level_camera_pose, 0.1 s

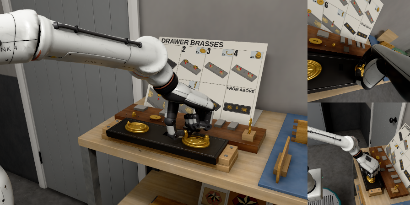R 81 420 780, 0 100 1, 86 0 51, 1, tips 24 50 154, 26 81 157, 9 63 98, -14 59 88, -30 57 80. Base. Camera 471, -1 37 93, 100 3 0
R520605445500600501586500551001t500500500i500500500m500500500r500500500l500500500 B500500500

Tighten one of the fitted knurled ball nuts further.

R520605445500600500586500550006t499496500i501504499m500500501r500500499l501500500
